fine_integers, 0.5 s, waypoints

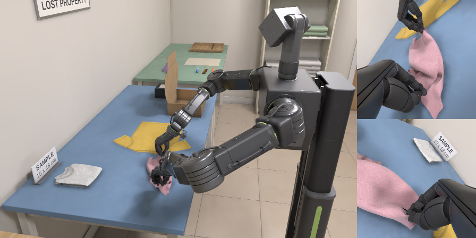R 545 -124 48, 1 0 -100, 94 33 1, 0, tips 12 36 104, 19 40 105, 3 40 106, -11 38 102, -24 40 92. L 494 80 42, 4 -5 -100, -64 76 -7, 0, tips 13 -44 98, 21 -42 106, 4 -35 100, -11 -47 102, -24 -49 92. Base. Camera 247 1091 821, 16 -89 -42, -98 -17 -1
54507,-12391,4783,18113,25573,177,0,1159,3570,10388,1854,4039,10497,298,3985,10587,-1087,3830,10247,-2357,3952,9190,49351,7966,4171,-10655,29301,-988,0,1286,-4354,9848,2077,-4247,10570,369,-3534,9983,-1085,-4695,10228,-2418,-4885,9223,0,0,0

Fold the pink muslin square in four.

54509,-12410,4773,18124,25567,181,0,1794,6859,8300,1434,1937,9294,472,2773,9875,-1087,3823,10247,-2344,4023,9188,49418,7582,3998,-7622,30336,-847,3279,1040,-1632,10312,2031,-6217,10660,118,-6156,10578,-1079,-6202,10197,-2356,-6290,9162,1,13,-1
